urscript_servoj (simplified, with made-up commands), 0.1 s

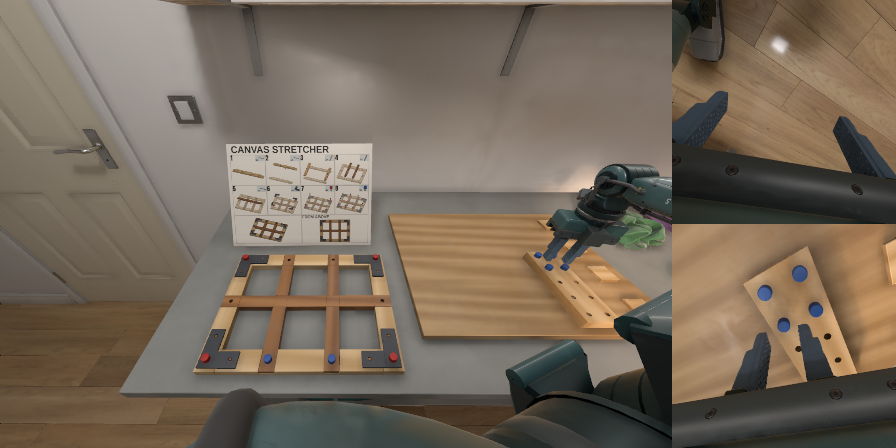R joints 96 97 -105 74 -88 81 11, 293 -676 917, 0 0 -100, -57 -82 0, 30. L joints -15 31 -54 41 -146 8 -154, 21 369 402, 1 -1 -100, -1 100 -1, 110. Torso joints 403. Base. Head -20 39. Camera 110 -29 1342, 73 -27 -63, -34 -94 0
right: servoj([1.6841, 1.7011, -1.8386, 1.2880, -1.5419, 1.4198, 0.1947])
right: rq_move(185)
left: servoj([-0.2617, 0.5361, -0.9453, 0.7087, -2.5396, 0.1363, -2.6870])
left: rq_move(0)
set_torso([0.403])
set_base([0.000, 0.000, 0.0000])
set_head([-0.3495, 0.6846])

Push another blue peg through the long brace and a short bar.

right: servoj([1.6803, 1.7005, -1.8429, 1.2885, -1.5405, 1.4111, 0.1961])
set_base([0.000, 0.000, 0.0001])
set_head([-0.3470, 0.6856])
